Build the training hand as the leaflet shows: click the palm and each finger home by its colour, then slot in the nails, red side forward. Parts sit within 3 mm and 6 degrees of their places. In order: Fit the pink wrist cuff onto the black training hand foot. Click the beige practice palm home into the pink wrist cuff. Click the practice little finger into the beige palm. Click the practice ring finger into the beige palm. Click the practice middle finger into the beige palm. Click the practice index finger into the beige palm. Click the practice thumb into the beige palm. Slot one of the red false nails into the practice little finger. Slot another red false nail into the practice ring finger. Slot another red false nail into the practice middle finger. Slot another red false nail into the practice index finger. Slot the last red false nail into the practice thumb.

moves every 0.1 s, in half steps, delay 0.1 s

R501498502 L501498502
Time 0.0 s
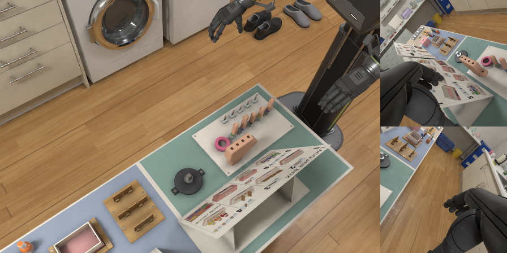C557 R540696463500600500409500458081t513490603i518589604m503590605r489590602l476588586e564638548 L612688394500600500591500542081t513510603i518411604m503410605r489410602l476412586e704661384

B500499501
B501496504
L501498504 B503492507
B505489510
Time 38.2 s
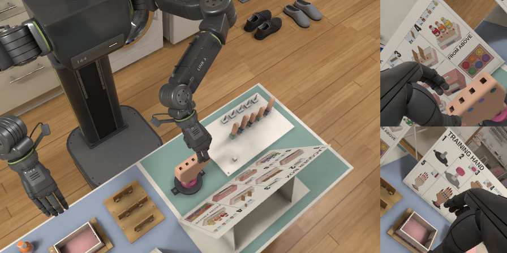C557 R424710330500600500562500422081t513490603i518589604m503590605r489590602l476588586e337674371 L516724370507600506439500579042t513488605i520434606m506434606r492466555l482467550e530663454

L591512595497500503500
L593512595497500503500
L593514595
L593514595499500504500e530520612
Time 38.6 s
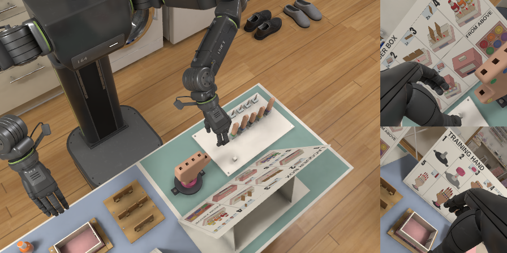C557 R424710330500600500562500422081t513490603i518589604m503590605r489590602l476588586e337674371 L532726385505600503438501579042t513488605i520434606m506434606r492466555l482467550e539664473

L591514595499500504500e520518607
L591512595497500503500e514522610
L591512595497500503500e506522606
L593514595
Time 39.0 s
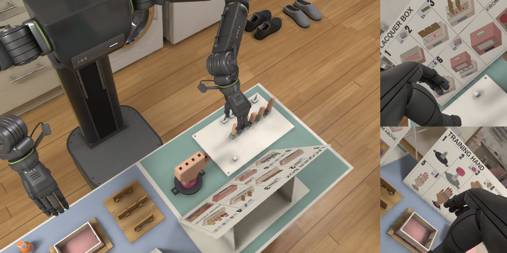C557 R424710330500600500562500422081t513490603i518589604m503590605r489590602l476588586e337674371 L548729402503600502439500579042t513488605i520434606m506434606r492466555l482467550e544668493

L591522593497498503500
L585534585
L565560566
L545584545
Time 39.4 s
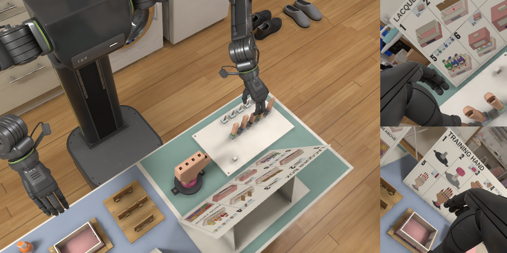C557 R424710330500600500562500422081t513490603i518589604m503590605r489590602l476588586e337674371 L564733418501600500438500579042t513488605i520434606m506434606r492466555l482467550e543673510

L523588524500500500500
L510578511e504516484
L503562505
L500548502
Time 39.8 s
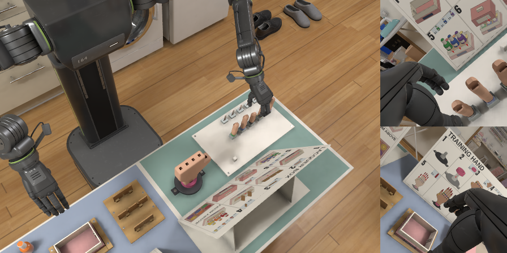C557 R424710330500600500562500422081t513490603i518589604m503590605r489590602l476588586e337674371 L570747424500600500438500578042t513488605i520434606m506434606r492466555l482467550e543678512

L500530502
hold
hold
hold
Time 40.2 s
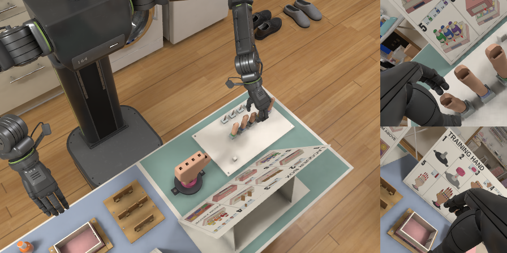C557 R424710330500600500562500422081t513490603i518589604m503590605r489590602l476588586e337674371 L570754424500600500438500578042t513488605i520434606m506434606r492466555l482467550e543679511

L498498501
hold
hold
L498498501
L498498500
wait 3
Lt500497500i500503500m500504500
Lt500495500i500505500m500506500
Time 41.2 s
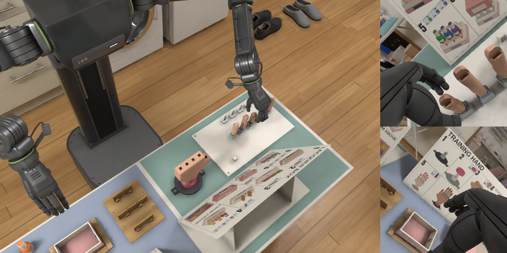C557 R424710330500600500562500422081t513490603i518589604m503590605r489590602l476588586e337674371 L570754424500600500438500578042t513488605i520434606m506434606r492466555l482467550e543679510

Lt500495500i500506500m500506500
Lt500495499i500506499m500507499
Lt500495499i500506499m500507499
Lt500495500i500506500m500506500
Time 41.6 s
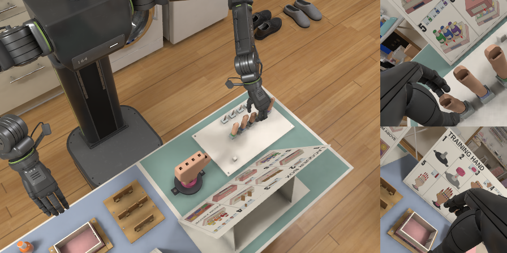C557 R424710330500600500562500422081t513490603i518589604m503590605r489590602l476588586e337674371 L570754424500600500438500578030t513483605i520440606m506441606r492466555l482467550e543679510

Lm500505500
Lt500497500i500504500m500505500
Lt500495500i500505500m500506500
Li500505500m500505500
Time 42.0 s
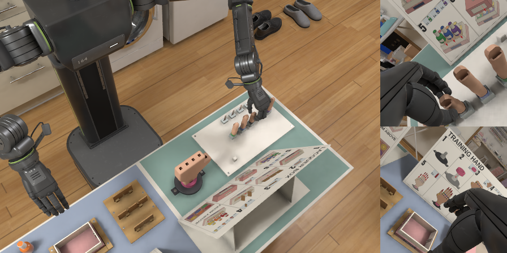C557 R424710330500600500562500422081t513490603i518589604m503590605r489590602l476588586e337674371 L570754424500600500438500578019t513478605i520446605m506448605r492466555l482467550e543679510

Lt499500500i500505500m500501500
Lt500498500i500501500m500502499
L498500501t500490498i500503499m499505498r500500499l500500499
Lt502483495i499505498m499508497r500500497l500500498
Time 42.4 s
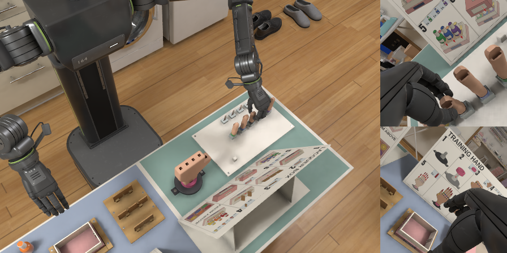C557 R424710330500600500562500422081t513490603i518589604m503590605r489590602l476588586e337674371 L570754424500600500438500578015t513478605i520450606m506450606r492466555l482467550e543679510

L498496501t502480493i499508497m499510496
L498480501m499510495l501500498
L500458502i498510497m499512495r500500498l501500498
L500426502r500500498
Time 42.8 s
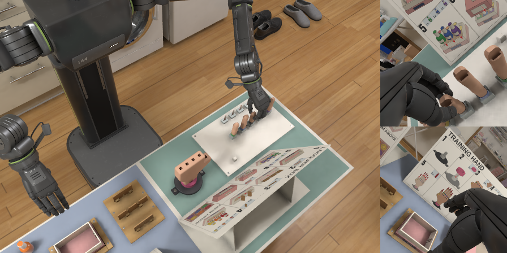C557 R424710330500600500562500422081t513490603i518589604m503590605r489590602l476588586e337674371 L570753424500600500438500578012t513475604i520450606m505450606r492466553l482467548e543679511

L498402501i498510496m500511495r500500498l500500498
L491384496
L482380488t501481494r500500498l500500498e497466505
L461396464e501460480
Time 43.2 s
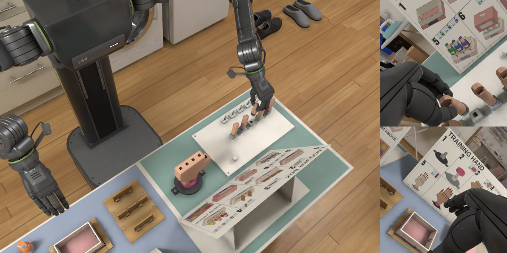C557 R424710330500600500562500422081t513490603i518589604m503590605r489590602l476588586e337674371 L569738423501600500438501578012t513475604i519450605m505451606r492466551l482467546e542676514

L440418441e505456454
L422446422r500499498l500499499e507462428
L411462414e504460413
L406472410
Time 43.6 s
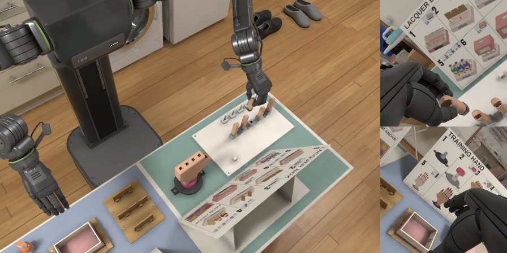C557 R424710330500600500562500422081t513490603i518589604m503590605r489590602l476588586e337673371 L561722414500600500438500578012t513476605i520451605m505452606r492466549l482466544e543669508

L406476410
L406476410
L406476410i499508497r499499499l500499499e482472393
L406476410e474472391
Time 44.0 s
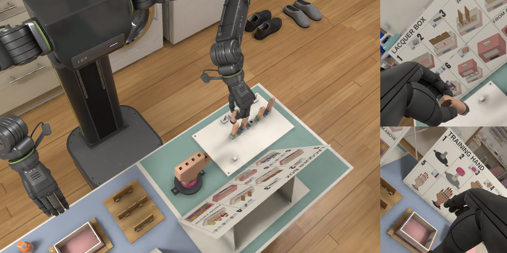C557 R424710330500600500562500422081t513490603i518589604m503590605r489590602l476588586e337673371 L544718398501600500438500578012t513476605i520451605m505452606r492466548l482466544e542663491

L408476411e466472391
L408476411e459478392
L406476410e453482395
L406480410e444486395
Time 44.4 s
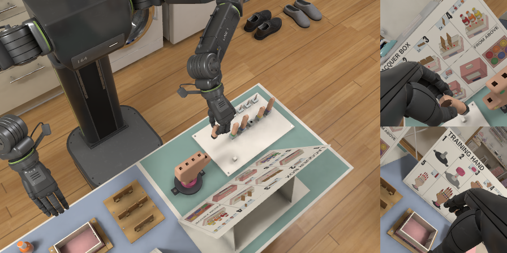C557 R424710330500600500562500422081t513490603i518589604m503590605r489590602l476588586e337673371 L528714381500600501438500578012t513476605i520451605m505452606r491465547l482465543e537658472

L407482413e439492400
L411494422e439500408
L419504434e444506421
L442520456
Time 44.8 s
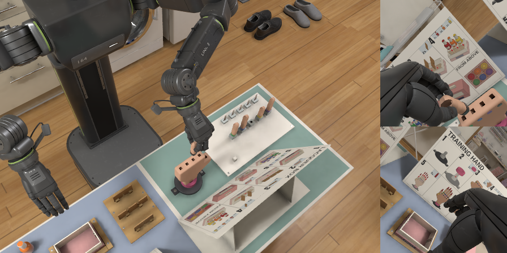C557 R424710330500600500562500422081t513490603i518589604m503590605r489590602l476588586e337674371 L512711365500600501438500578012t513476605i520451605m505452606r491465547l482465543e527656454

L465528475
L485524492
hold
Lt500480493r500499500
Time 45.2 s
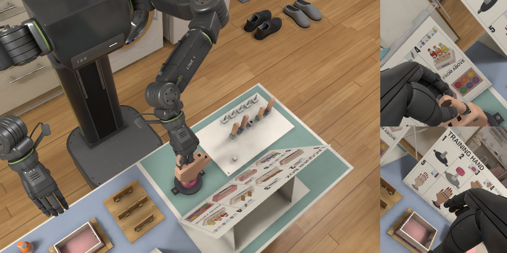C557 R424710330500600500562500422081t513490603i518589604m503590605r489590602l476588586e337673371 L504715359500600500438500578012t513476605i520451605m505452606r491465547l482465543e522658446

hold
hold
hold
hold
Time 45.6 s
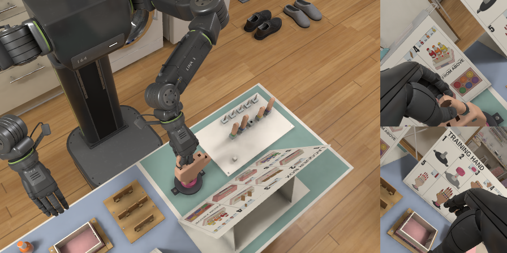C557 R424710330500600500562500422081t513490603i518589604m503590605r489590602l476588586e337673371 L504716359500600500438500578012t512476605i520451605m505451606r491464547l482465543e522658446

L503498503
hold
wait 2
L501500502502502499500
L501504502505504497500
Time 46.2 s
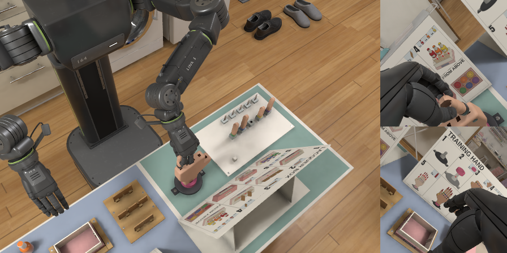C557 R424710330500600500562500422081t513490603i518589604m503590605r489590602l476588586e337673371 L504716359500600500438500578012t512476605i520451605m505451606r491464547l482465543e522658446

L501506502505504497500
L501510502503504497500
L501514502
L500518502
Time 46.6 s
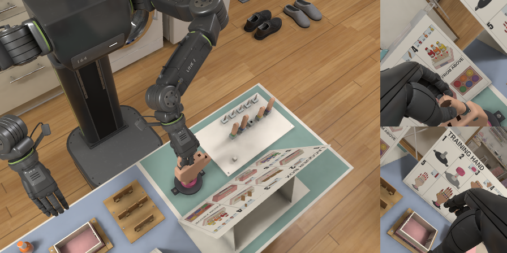C557 R424710330500600500562500422081t513490603i518589604m503590605r489590602l476588586e337673371 L504717359502600503440499580012t512476605i520451605m505451606r491464547l482465543e521659445

L500522502
L500524502
L501526504
L501526504
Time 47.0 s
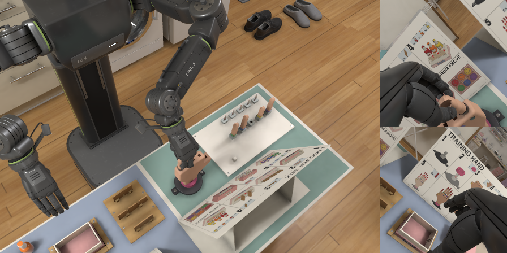C557 R424710330500600500562500422081t513490603i518589604m503590605r489590602l476588586e337673371 L504720358503600503440499580012t512475604i520451605m505451606r491464547l482465543e521661444

L501526504
L501522502502500500500
L501508502t503481494i498509497
L501500502
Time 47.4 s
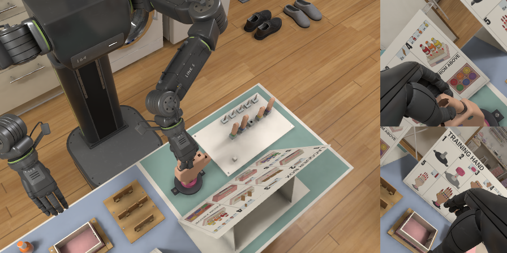C557 R424710330500600500562500422081t513490603i518589604m503590605r489590602l476588586e337673371 L504722359503600502440500580012t512475604i520450605m505451605r491464547l482465543e521662444

L501492502
L501488502e496488501
L501486504
hold
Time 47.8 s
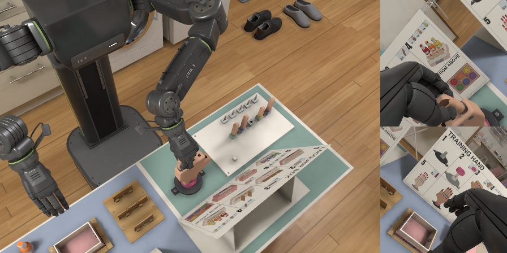C557 R424710330500600500562500422081t513490603i518589604m503590605r489590602l476588586e337673371 L504721358503600503440499580012t512475604i520450605m505451606r491464547l482465543e521661444

hold
hold
Lt501485496i499507498m499508496
Lt500495499i500502499m500503499
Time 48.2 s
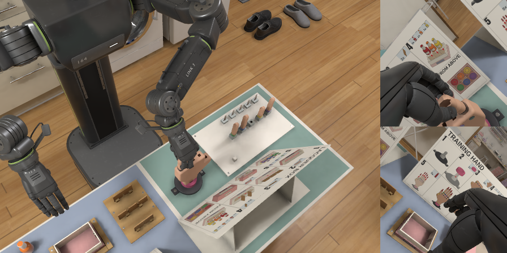C557 R424710330500600500562500422081t513490603i518589604m503590605r489590602l476588586e337673371 L505721359503600503440499580013t513475605i520450605m505451606r491464547l482465543e521660444

Lt500501500i500499500m500499500
Li500498500m500499500
Lt500502500i500498500m500498500
Lt500502500i500498500m500498500
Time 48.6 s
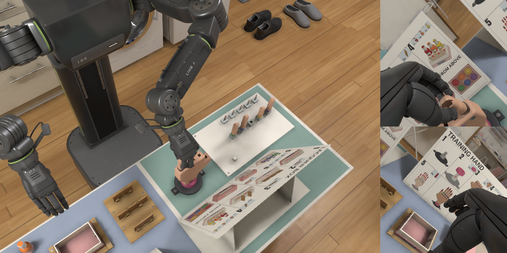C557 R424710330500600500562500422081t513490603i518589604m503590605r489590602l476588586e337673371 L505720359503600503440499580016t512477605i520448606m505449607r491464547l482465543e521660444

Lt500505500i500495500m500493499r500501501l500501501
Lt500507500i500491500m500489499l500500502
Lt500504500m500491499r500501505l500501503
Lm500496500r500501504l501502504
